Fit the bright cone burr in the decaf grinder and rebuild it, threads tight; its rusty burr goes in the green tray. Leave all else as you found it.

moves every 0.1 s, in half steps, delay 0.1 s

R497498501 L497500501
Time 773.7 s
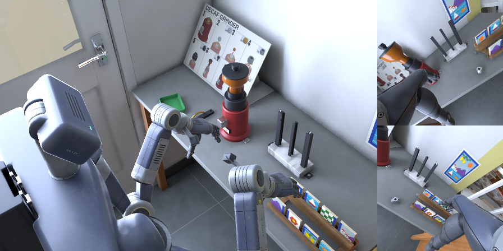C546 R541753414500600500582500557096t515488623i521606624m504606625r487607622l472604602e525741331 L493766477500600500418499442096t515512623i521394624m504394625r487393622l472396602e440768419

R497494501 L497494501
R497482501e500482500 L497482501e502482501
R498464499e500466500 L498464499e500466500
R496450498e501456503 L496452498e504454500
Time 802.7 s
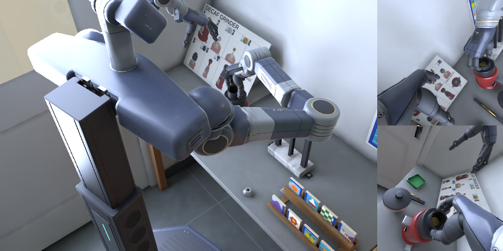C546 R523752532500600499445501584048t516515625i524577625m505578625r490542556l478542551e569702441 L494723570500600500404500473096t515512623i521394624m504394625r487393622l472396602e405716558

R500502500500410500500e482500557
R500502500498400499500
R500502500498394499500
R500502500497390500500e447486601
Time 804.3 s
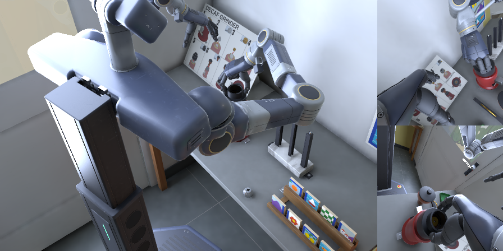C546 R524752532501600499408501539059t515509625i523583625m506583625r490541561l478540556e567702448 L494723570500600500404500473096t515512623i521394624m504394625r487393622l472396602e405716558

R498498499502592501500r500500502l501500502
R497498497502582501500r500500502e517464463
R497498497500578500500r500500502l501500501e509472482
R497498497500578500500r500500502l500500501e499520492
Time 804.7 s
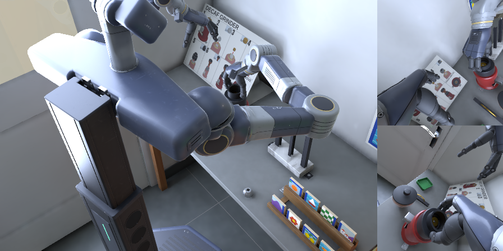C546 R524752532500600499452501588057t515511625i523583625m506583625r490541564l479540558e570696440 L494723570500600500404500473096t515512623i521394624m504394625r487393622l472396602e405716558

R497500497500580500500e490554502
R501500498500584500500r500499501l500499501
R501498498500590500500
R500498500500598500500
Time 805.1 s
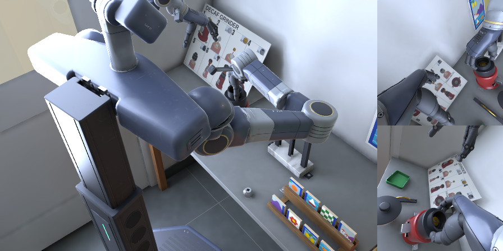C546 R523752532499600499511501599057t515511625i523583625m506583625r490540566l478539559e568704443 L494723570500600500404500473096t515512623i521394624m504394625r487393622l472396602e405716558

R498500499501604498500e461514587
R498500499498608499500t500504500i500495500m500495500
R501498498498610499500e436518598
R498500496497598497500t500504500i500495500m500495500e438506586
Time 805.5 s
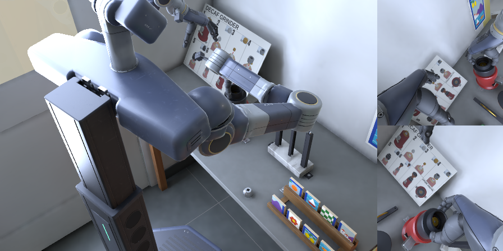C546 R523751532498600501577501564053t515512625i523580625m507580625r490540566l478539560e558708462 L494723570500600500404500473096t515512623i521394624m504394625r487393622l472396602e405716558

R498502496497560497500t500499500i500495500m500501500
R499500494t501508499m500496499r500500499e486494520
Rt502523496i499490498m499488497r500500497l501501498e499494504
Rt503536491i498483497m499482495
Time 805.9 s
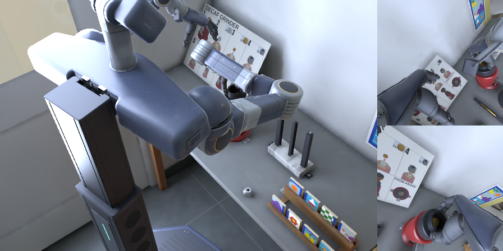C546 R523751532500600501595500532051t515513624i524578626m507580625r490540566l479539559e553708468 L494724570500600500404500473096t515512623i521394624m504394625r487393622l472396602e405717558

R499500494500490500500t503536490i498482496m499481495r500500497l501500497
R501500496500450500500t502537489i498480495m500479494r500500497l500500497
R501500496497410500500r500500497e558482428
R502500494497392500500i498480496r500500497l500500498
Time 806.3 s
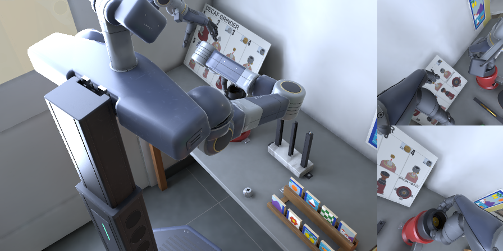C546 R523752532500600500584500554048t516515624i524577625m506579625r490540562l479539556e559706461 L494723570500600500404500473096t515512623i521394624m504394625r487393622l472396602e405717558

R502500494500390500500r500500497l501501498e554480405
R501500496500396500500
R501500496500404500500m499480494r500501498l500501498e532472428
R501502496499412502500
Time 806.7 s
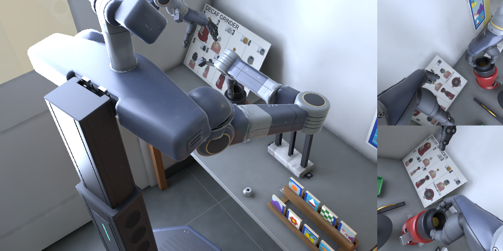C546 R523751532500600499520501598048t516515624i524577625m506578625r490540559l479540553e569701443 L494723570500600500404500473096t515512623i521394624m504394625r487393622l472396602e405716558

R503502497499418502500e512482469
R503500497502422501500r500501499l500501499
R504500498502422501500
R503502500499422502500
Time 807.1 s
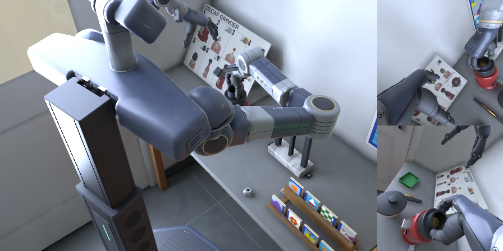C546 R523751532500600499454501589048t516515624i524577625m506578625r490541557l478542552e570700439 L494723570500600500404500473096t515512623i521394624m504394625r487393622l472396602e405716558

R503502500500420500500t500537489r499501499l500500499e488518531
R503502500500410500500e483508550
R503502500500402500500
R502502501499396502500e462498588
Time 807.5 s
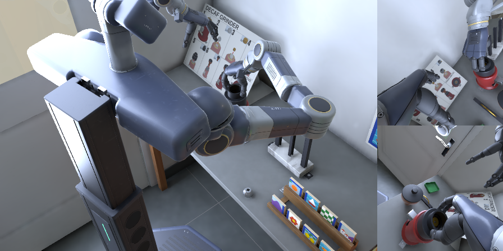C546 R523751531501600500414501551048t516515624i524577625m506578625r490542556l478542551e566702449 L494723570500600500404500473096t515512623i521394624m504394625r487393622l472396602e405716558

R502502501497390500500
R499502502498388499500
R499502502500390500500t499532492i498483497m500483496r500501500e429474604
R499500502500422500500t499514498i499493499m500493499
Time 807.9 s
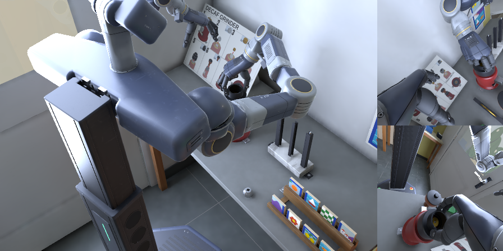C546 R524751531501600500404501473048t516515624i524577625m506578625r490542556l478542551e555698470 L494723570500600500404500473096t515512623i521394624m504394625r487393622l472396602e406716558

R497502500500464500500t500499500i500501500m500501500r500499500
R497500500500500500500t500498500i500502500m500502500r500499500
R498500499500524500500t499498500i500503500m500503500
R498500499500556500500t499497500i500503500m500503500e534512458
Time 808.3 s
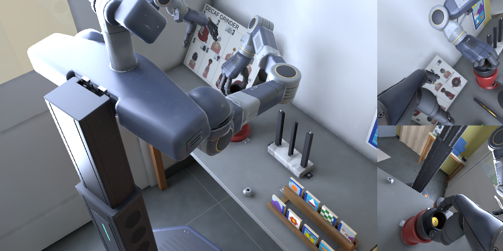C546 R524751532501600500410501457054t517512624i525580625m506581625r490542556l478542551e553698472 L494723570500600500404500473096t515512623i521394624m504394625r487393622l472396602e405716558

R500498497500588500500t499495500i499504500m500504500r500500503l500499503
R499498494500604500500t499498500i499503500m500501500r500499504e557520410
R499498494502608501500t499500500i499500500r500497504l501498506
R499498494502604501500r500499506l501500503e542506410
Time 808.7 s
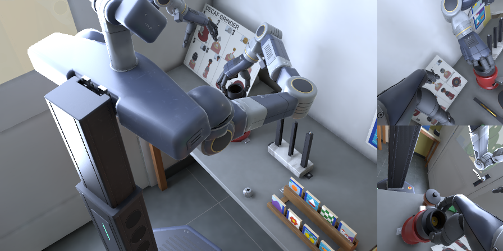C546 R524752532501600499404501527059t516509625i524584625m506583625r490540560l478540554e564702454 L494723570500600500404500473096t515512623i521394624m504394625r487393622l472396602e405717558

R500496497502600501500t499501500i500499500l500500503
R498498499502594501500l500500502e525476440
R497498497502584501500t500501500r500500502
R497498497502578501500t500501500e510470478
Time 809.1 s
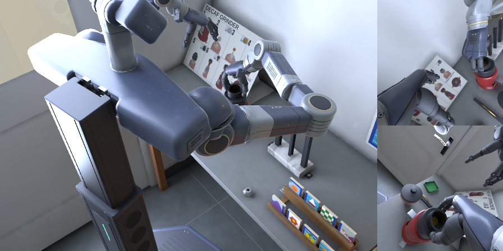C546 R524751532500600499443501582058t515510625i524583625m506583625r490540565l478540558e570697441 L494723570500600500404500473096t515512623i521394624m504394625r487393622l472396602e405716558

R497500497502578501500r500500501l501500501e500510490
R497500497500580500500e492552501
R500498497500582500500
R501498498500590500500l500499501
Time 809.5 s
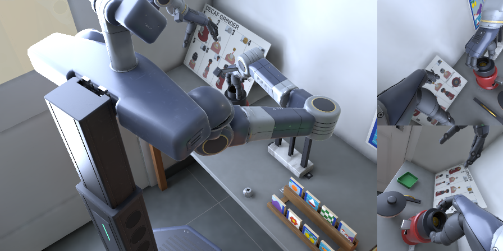C546 R523751531500600499491501600057t515511625i524583625m506583625r490540566l479540559e569702441 L494723570500600500404500473096t515512623i521394624m504394625r487393622l472396602e405717558

R500498500500598500500
R499500502500602500500
R500500500498606499500t500503500i500497500m500497500e452514595
R500500497498610499500t500505500i500495500m500495500
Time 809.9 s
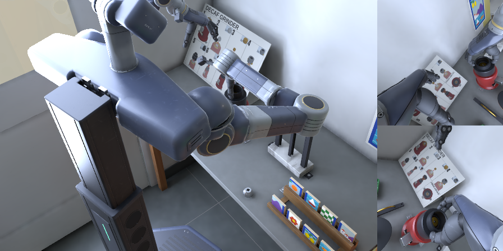C546 R523751532498600501559500581057t515511625i524583625m506583625r490540566l479539560e562707456 L494723570500600500404500473096t515512623i521394624m504394625r487393622l472396602e405716558

R500500497498606499500i500495500m500495500e437504591
R498500496498568499500t500499500i500495500m500495500
R499500494497526497500t501506500i499497500m500497500
Rt502521497i499491499m500490498r500501498l500501498
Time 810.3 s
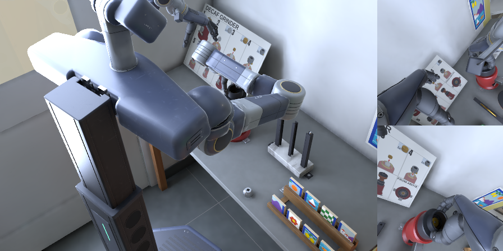C546 R523751532500600501595500532052t514512625i524578626m506580626r490540566l479539560e553707468 L494723570500600500404500473096t515512623i521394624m504394625r487393622l472396602e405716558

Rt503535492i498485497m500484495r500500497l501500497
R499500494500496500500t503537489i498482496m499482494r500500497l501501497
R501500496500460500500t503538489i498480496m499479494r500500497l501501497e530486470
R501500496497416500500i498480496r500500497
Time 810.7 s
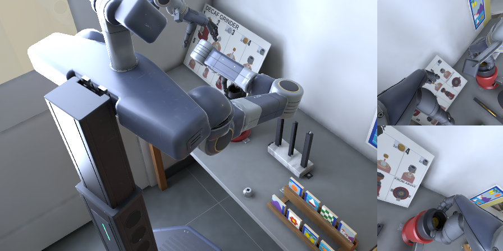C546 R523751532500600501590500543048t516516624i524578625m505579625r490540562l479540556e556706466 L494723570500600500404500473096t515512623i521394624m504394625r487393622l472396602e405716558

R502500494497394500500t502537489r500500497l500500498e563478412
R502500494500388500500r500500497l500500498
R501500496500394500500
R501500496500402500500r500501497l500501498e532472428
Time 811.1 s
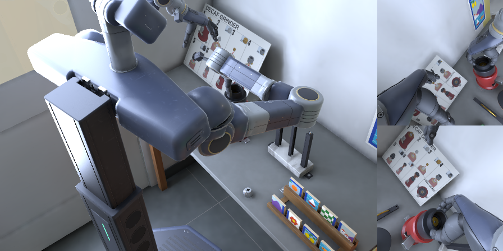C546 R523751532500600499532501595048t517515625i524577625m505579625r490540559l479540553e567703448 L494723570500600500404500473096t515512623i521394624m504394625r487393622l472396602e405717558

R501502496499410502500
R503502497500418503500e513478464
R503500497502422501500t500537489r500501499l500501499
R501500498502422501500
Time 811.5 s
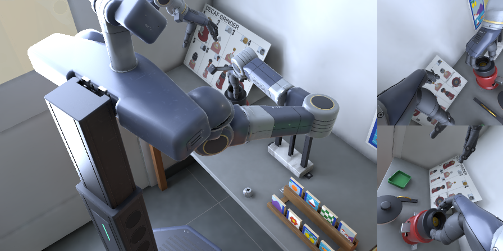C546 R523751532500600499477501597048t517515625i524577625m505579625r490541557l478541552e570697439 L494723570500600500404500473096t515512623i521394624m504394625r487393622l472396602e405716558

R503502500500422500500
R503502500500420500500r499501499
R503502500499412502500e482516547
R502502501499404502500
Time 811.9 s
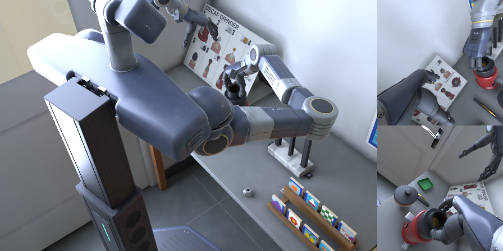C546 R523751531501600499427501568048t516515625i524577625m505579625r490542556l478542551e568702445 L494723570500600500404500473096t515512623i521394624m504394625r487393622l472396602e405716558

R502502501500396500500e465496588
R500502500500390500500
R499502502500388500500e440480606
R499502502500388500500t499536489i498481496m500481494
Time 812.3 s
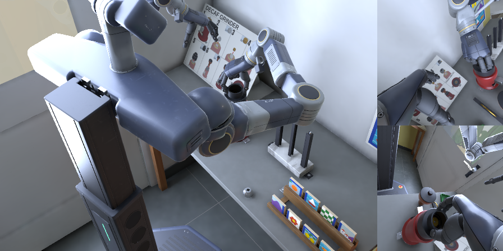C546 R524751531501600500400501497048t516515625i524577625m505578625r490542556l478542551e559700464 L494723570500600500404500473096t515512623i521394624m504394625r487393622l472396602e406716558

R497502500500414500500t499518497i499491499m500491498
R497502500497456500500t500499500i499500500m500500501
R497500500498494499500t500499500i500502500m500502500
R497500500500518500500t499498500i500503500m500503500e509496492
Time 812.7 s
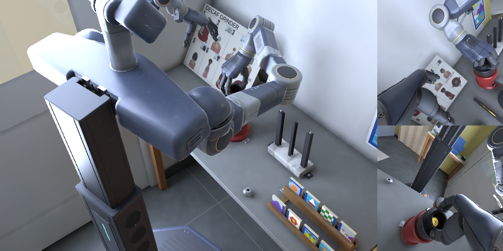C546 R524751532500600500414500450051t517513625i524579625m506579626r490542556l478542551e552697473 L494723570500600500404500473096t515512623i521394624m504394625r487393622l472396602e405716558

R498500499500550500500t499497500i500503500m500504500
R500498497500582500500t499495500i499505500m500505500r500499502l500499502
R499498494502602501500t499497500i499503500m500501500r500499504e560524407
R499498494502608501500t499500500i499500500r501497505l501498505
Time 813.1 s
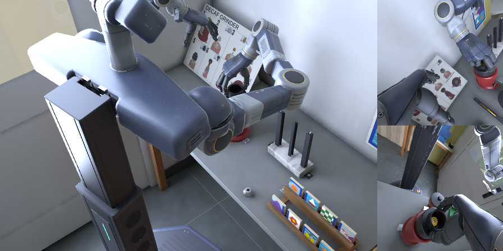C546 R523751532501600499400501503061t516509625i524584625m506584626r490541558l478541553e561700460 L494723570500600500404500473096t515512623i521394624m504394625r487393622l472396602e405716558

R501498496502606501500i500499500r500499506l500499504e543508409
R500498497502602501500t500502500l500500503
R498498499502596501500r500501503l500500502
R497498497502586501500t500501500r500500502e520466457
